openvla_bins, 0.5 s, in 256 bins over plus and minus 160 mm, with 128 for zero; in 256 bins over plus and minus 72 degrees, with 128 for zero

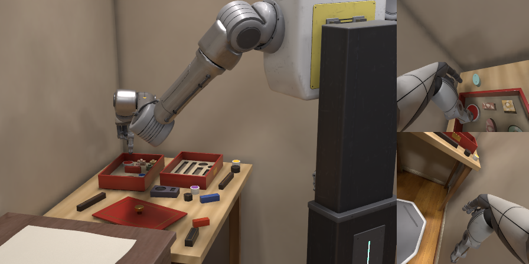R 471 199 1930, 13 97 21, -76 -4 65, 104, tips 9 -10 133, 25 112 135, 7 113 135, -11 113 131. L -254 52 2051, 4 95 31, 25 29 -92, 54, tips 11 -4 134, 17 -100 135, 7 -47 80, -11 -43 71. Base. Camera 1519, -2 -96 -29

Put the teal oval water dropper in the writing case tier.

128 128 128 128 128 128 255 128 128 128 128 128 128 128 128 128 128 128 128 145 124 184 129 153 129 123 128 128 128 128 129 127 128 128 128 128 128 128 128 128 128
